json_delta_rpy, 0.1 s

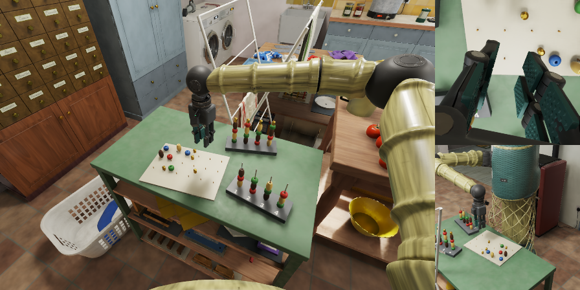R 732 52 165, -1 0 -100, 54 84 -1, 30. Base. Head 0 43. Camera 134 0 681, 74 0 -68, 0 -100 0

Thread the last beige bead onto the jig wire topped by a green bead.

{"arm": {"position": {"x": 13.7, "y": 17.2, "z": -7.6}}}
